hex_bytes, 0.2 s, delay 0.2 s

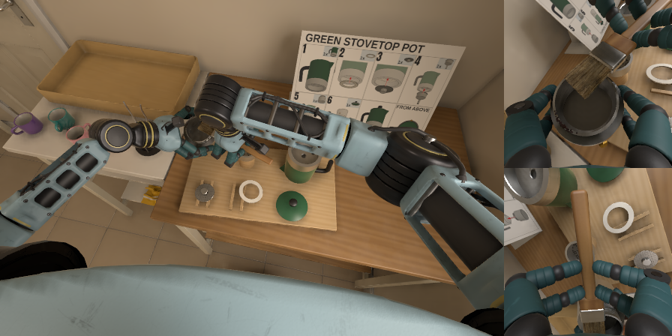R -30 518 337, 11 96 25, -58 26 -77, 10, tips 19 -14 108, 19 13 108, -19 16 109, -19 -11 107. L -134 535 389, 68 58 45, 25 39 -88, 81, tips 19 47 131, 19 -50 132, -19 -52 132, -19 52 132. Base. Head 8 62. Camera 674, 0 88 47, 100 0 0

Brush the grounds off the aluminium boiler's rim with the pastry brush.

88387C7D07E68068C2FFF800800800800800800800800800800800800800800800800800800678800800800800800800800800800800800800800800800800800
